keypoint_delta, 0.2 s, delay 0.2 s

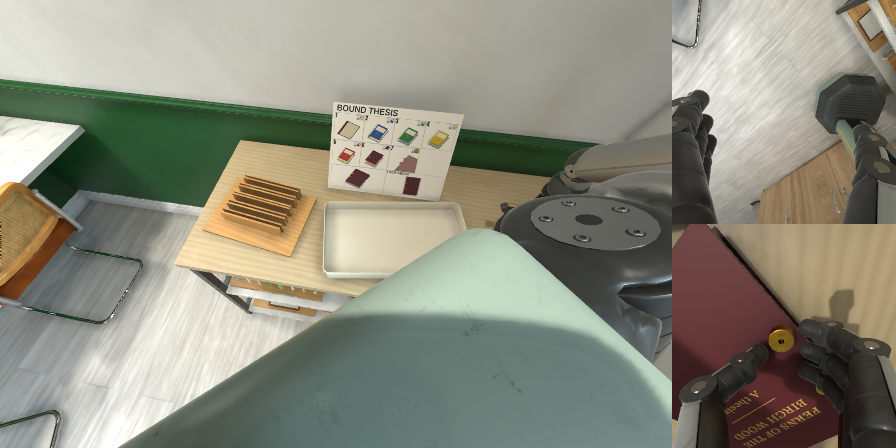R 565 714 404, 0 100 0, 15 0 99, 29, tips 0 -24 144, 23 22 146, 0 23 147, -23 20 146. L -669 418 -86, 0 100 0, 85 0 52, 126, tips 0 76 145, 23 -74 147, 0 -74 147, -23 -74 147. Base. Head -32 58. Camera 1550, 0 85 52, 100 0 0

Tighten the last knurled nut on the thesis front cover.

R497499506539501512459500489t500500500i500500500m500500500r500501500 L500500500 B500500500 E501500
